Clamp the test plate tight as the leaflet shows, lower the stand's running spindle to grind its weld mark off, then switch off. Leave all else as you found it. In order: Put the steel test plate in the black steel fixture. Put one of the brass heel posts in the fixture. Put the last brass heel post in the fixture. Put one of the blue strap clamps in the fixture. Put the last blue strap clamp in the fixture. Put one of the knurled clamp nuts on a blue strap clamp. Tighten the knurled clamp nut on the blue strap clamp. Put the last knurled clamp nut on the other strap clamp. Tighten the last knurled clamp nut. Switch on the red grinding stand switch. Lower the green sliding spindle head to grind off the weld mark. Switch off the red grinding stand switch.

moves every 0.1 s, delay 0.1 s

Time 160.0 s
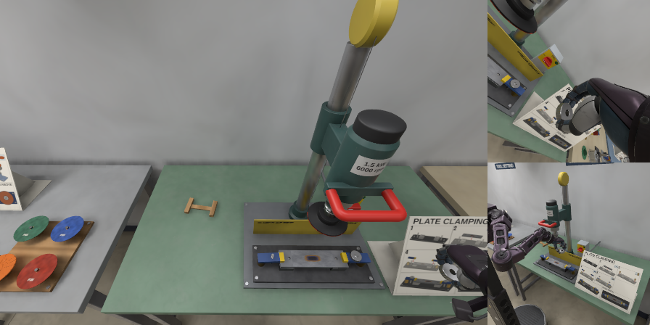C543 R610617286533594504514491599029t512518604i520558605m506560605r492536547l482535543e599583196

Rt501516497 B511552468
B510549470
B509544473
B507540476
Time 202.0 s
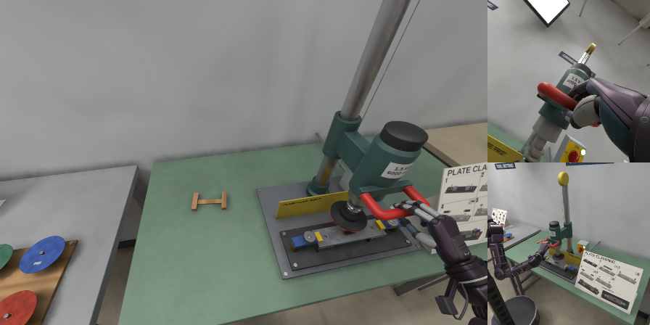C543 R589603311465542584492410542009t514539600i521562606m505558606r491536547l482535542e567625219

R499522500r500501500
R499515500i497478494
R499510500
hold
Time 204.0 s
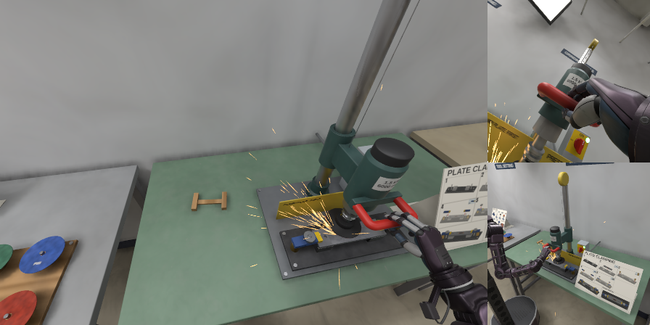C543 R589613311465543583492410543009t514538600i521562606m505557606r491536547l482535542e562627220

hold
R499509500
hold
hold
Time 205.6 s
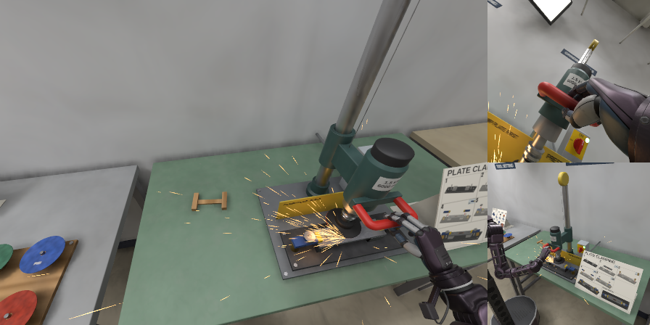C543 R589613311465542584492410542009t514539600i521563606m505558606r491536547l482535542e562627221

R499510501
hold
hold
hold
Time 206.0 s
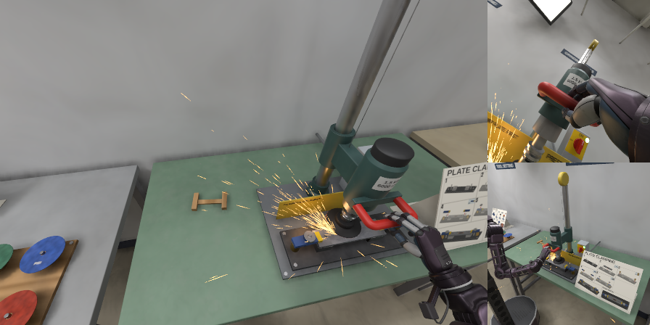C543 R589613311465542584492410542009t514539600i521563606m505558606r491536547l482535542e562627221

hold
hold
hold
hold
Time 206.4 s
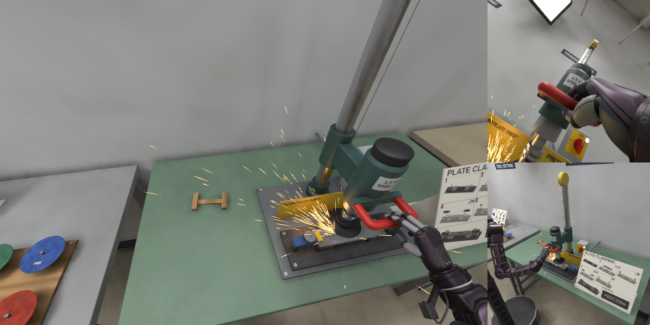C543 R589613311465542584492410542009t514539600i521563606m505558606r491536547l482535542e562627221

hold
hold
hold
hold
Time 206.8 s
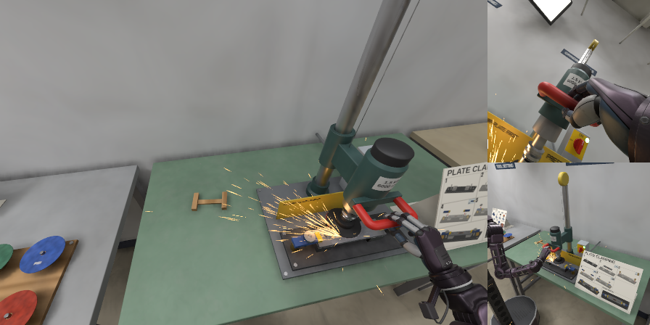C543 R589613311465542584492410542009t514539600i521563606m505558606r491536547l482535542e562627221

hold
hold
hold
hold
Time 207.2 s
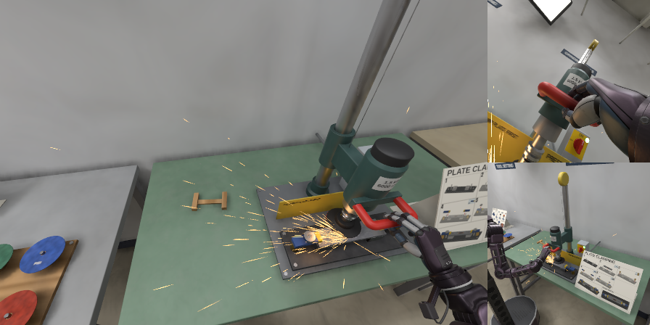C543 R589613311465542584492410542009t514539600i521563606m505558606r491536547l482535542e562627221

hold
hold
hold
R499511501
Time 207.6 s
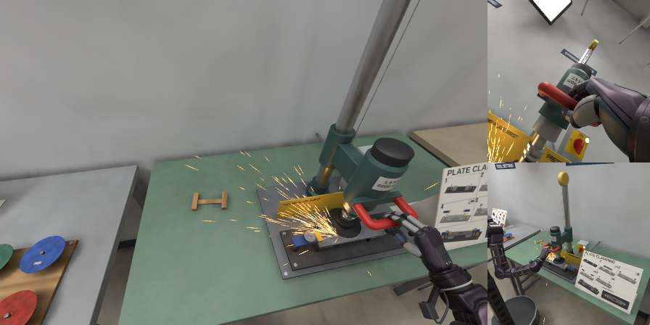C543 R589613311465542584492410542009t514539600i521563606m505558606r491536547l482535542e562627221

hold
R499510501
hold
hold
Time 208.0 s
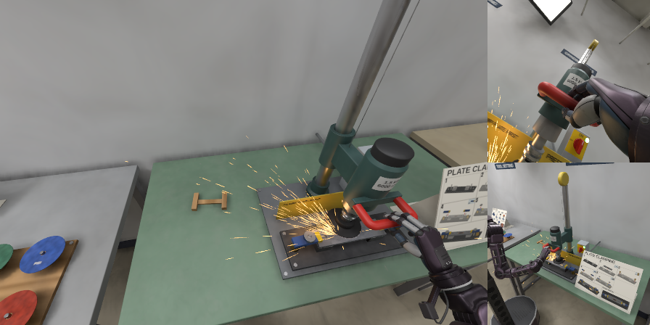C543 R589613311465542584492410542009t514539600i521563606m505558606r491536547l482535542e562627221

hold
hold
hold
hold
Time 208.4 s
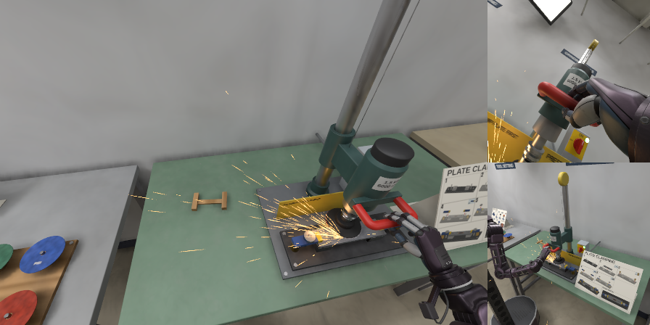C543 R589613311465542584492410542009t514539600i521563606m505558606r491536547l482535542e562627221

R499511501
hold
R499510501
hold
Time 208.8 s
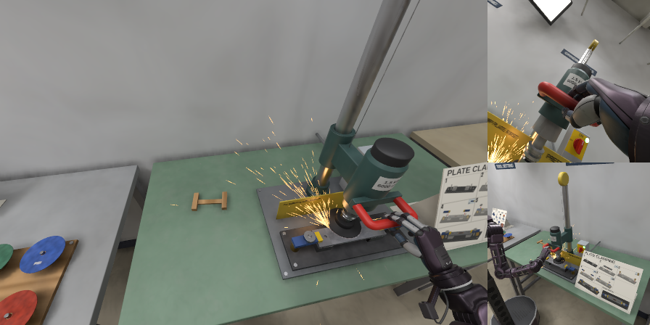C543 R589613311465542584492410542009t514540600i521563606m505558606r491536547l482535542e562628221

hold
hold
hold
hold
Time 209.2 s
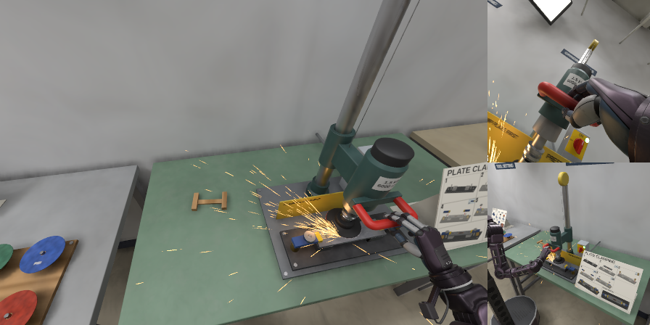C543 R589613311465542584492410542009t514539600i521563606m505558606r491536547l482535542e562627221

hold
hold
R499511501
hold
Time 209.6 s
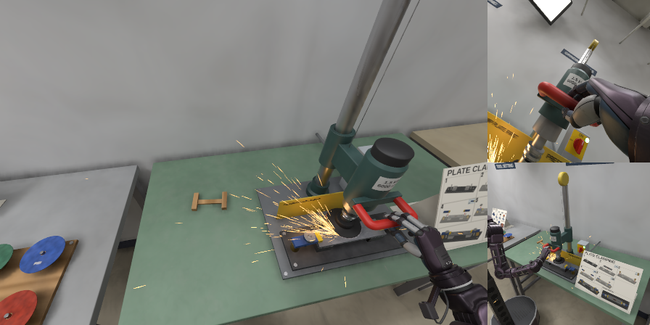C543 R589613311465542584492410542009t514540600i521563606m505558606r491536547l482535542e562627221

R499510501
hold
hold
hold
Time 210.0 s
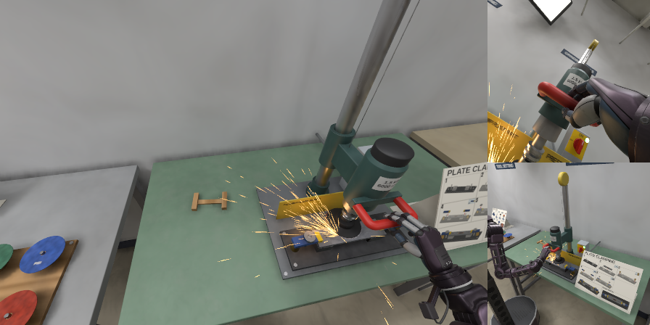C543 R589613311465542584492410542009t514540600i521563606m505558606r491536547l482535542e562627221

hold
hold
hold
hold
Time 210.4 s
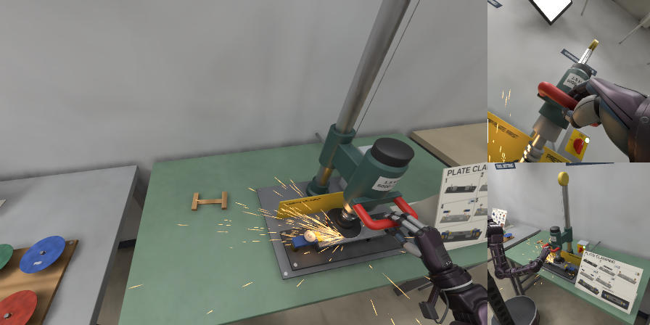C543 R589613311465542584492410542009t514540600i521563606m505558606r491536547l482535542e562627221

hold
hold
hold
R499511501
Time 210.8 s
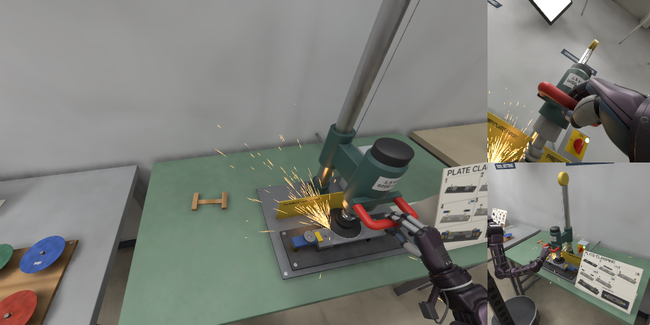C543 R589613311465542584492410542009t514540600i521563606m505558606r491536547l482535542e562627221

hold
R499510501
hold
hold
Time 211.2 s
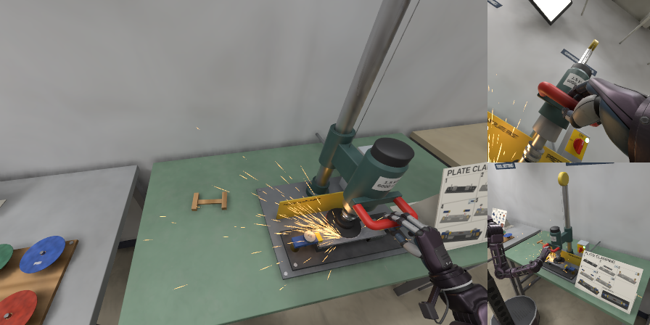C543 R589613311465542584492410542009t514540600i521563606m505558606r491536547l482535542e562627221

hold
hold
hold
hold
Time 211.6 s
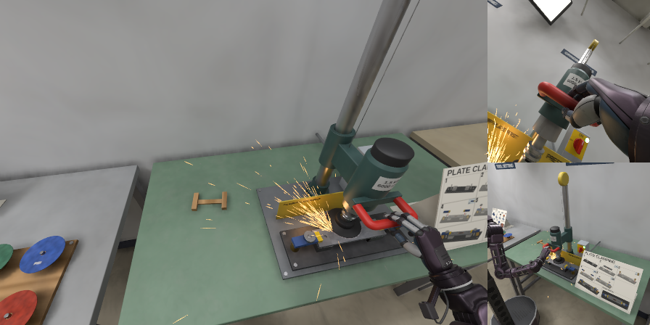C543 R589613311465542584492410542009t514540600i521563606m505558606r491536547l482535542e562627221

hold
hold
hold
hold
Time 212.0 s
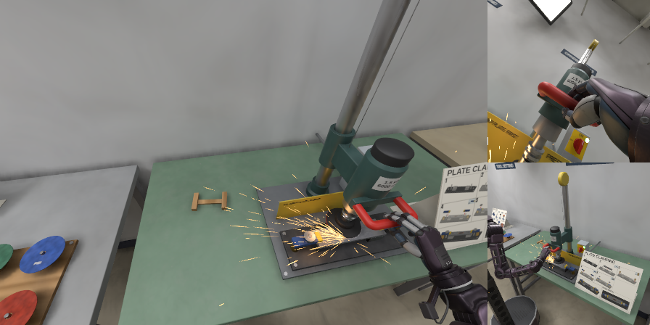C543 R589613311465542584492410542009t514540600i521563606m505558606r491536547l482535542e562627221

hold
hold
hold
hold
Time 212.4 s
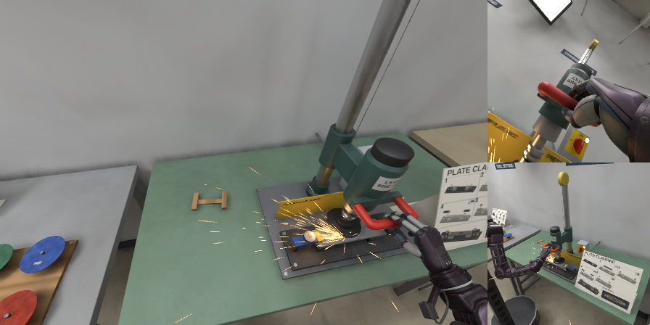C543 R589613311465542584492410542009t514540600i521563606m505558606r491536547l482535542e562627221

hold
hold
hold
hold
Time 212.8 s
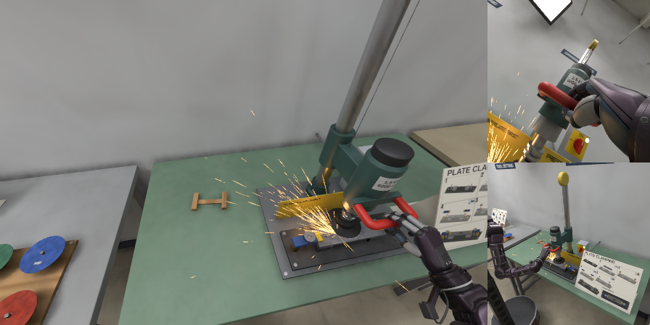C543 R589613311465542584492410542009t514540600i521563606m505558606r491536547l482535542e562627221

hold
hold
hold
hold
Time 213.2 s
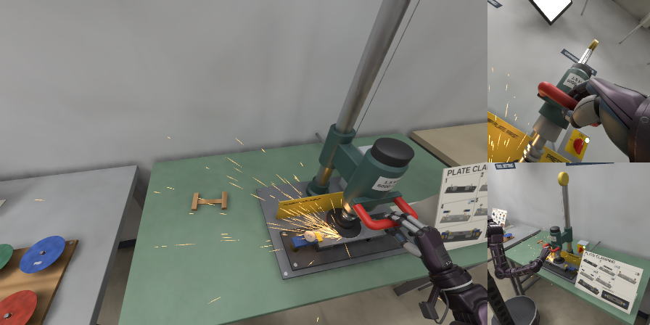C543 R589613311465542584492410542009t514540600i521563606m505558606r491536547l482535542e562627221

hold
hold
hold
hold
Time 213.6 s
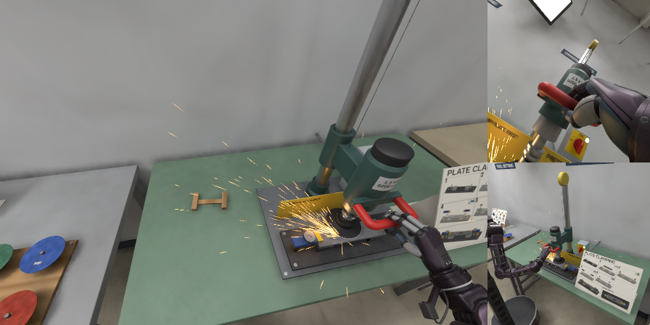C543 R589613311465542584492410542009t514540600i521563606m505558606r491536547l482535542e562627221

hold
hold
hold
hold
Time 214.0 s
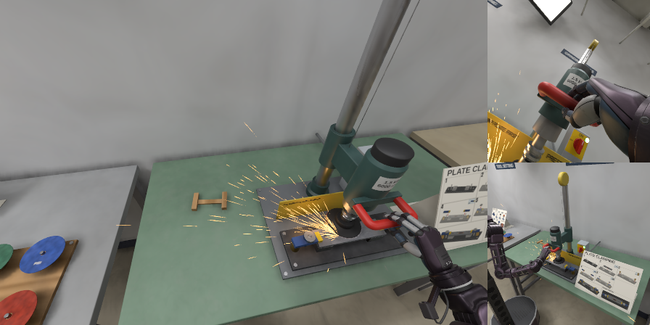C543 R589613311465542584492410542009t514540600i521563606m505558606r491536547l482535542e562627221

hold
hold
hold
hold
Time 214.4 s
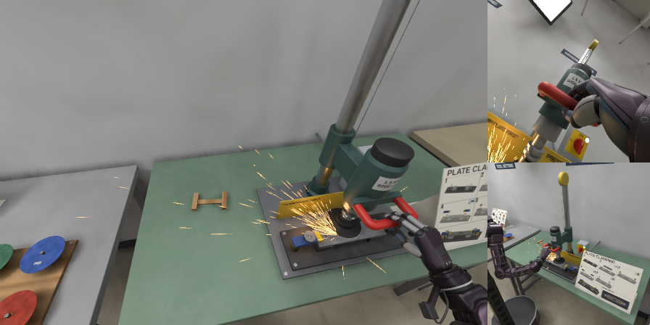C543 R589613311465542584492410542009t514540600i521563606m505558606r491536547l482535542e562627221

hold
hold
hold
hold
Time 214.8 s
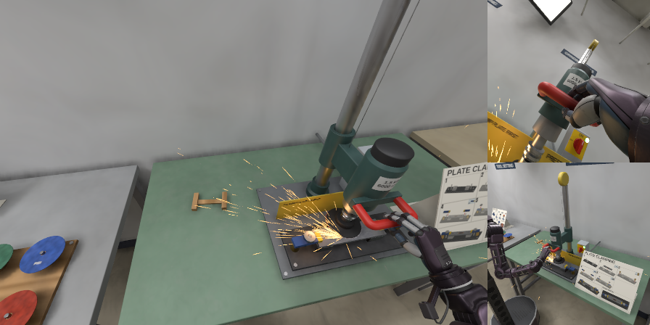C543 R589613311465542584492410542009t514540600i521563606m505558606r491536547l482535542e562627221

hold
hold
hold
hold
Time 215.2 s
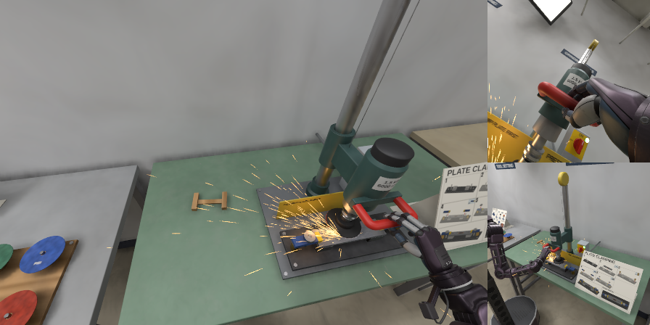C543 R589613311465542584492410542009t514540600i521563606m505558606r491536547l482535542e562627221

hold
hold
hold
hold
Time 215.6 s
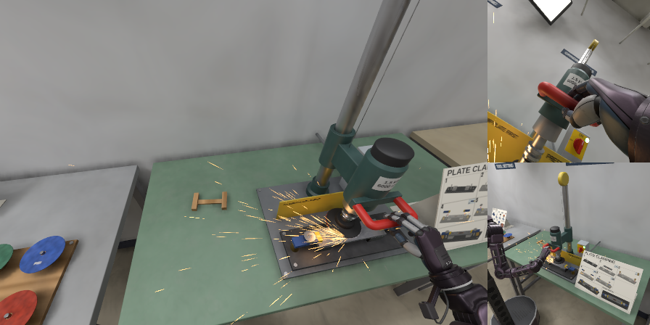C543 R589613311465542584492410542009t514540600i521563606m505558606r491536547l482535542e562627221

hold
hold
hold
hold
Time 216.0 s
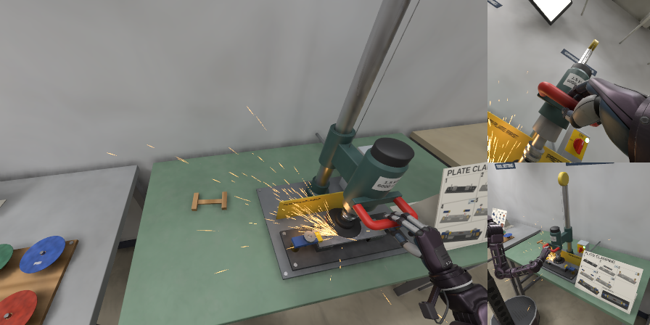C543 R589613311465542584492410542009t514540600i521563606m505558606r491536547l482535542e562627221

hold
hold
hold
hold
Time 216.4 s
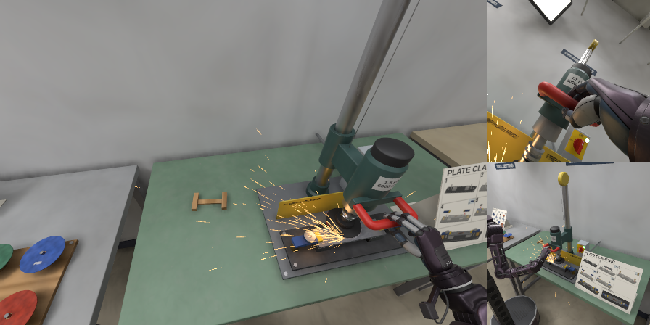C543 R589613311465542584492410542009t514540600i521563606m505558606r491536547l482535542e562627221

hold
hold
hold
hold
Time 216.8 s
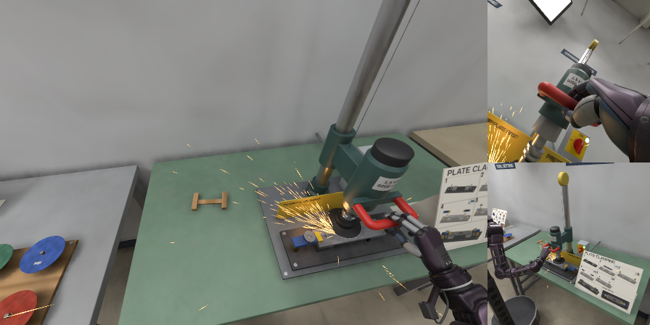C543 R589613311465542584492410542009t514540600i521563606m505558606r491536547l482535542e562627221

hold
hold
hold
hold
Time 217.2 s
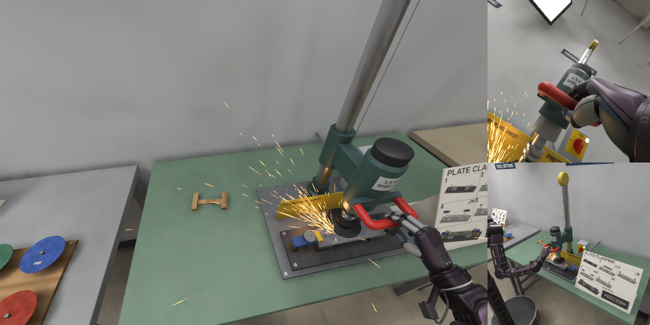C543 R589613311465542584492410542009t514540600i521563606m505558606r491536547l482535542e562627221

hold
hold
hold
hold
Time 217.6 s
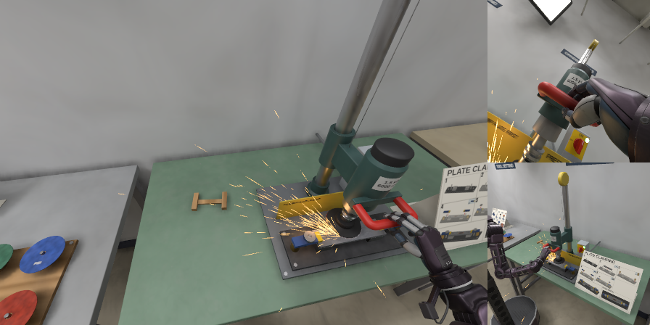C543 R589613311465542584492410542009t514540600i521563606m505558606r491536547l482535542e562627221

hold
hold
hold
hold
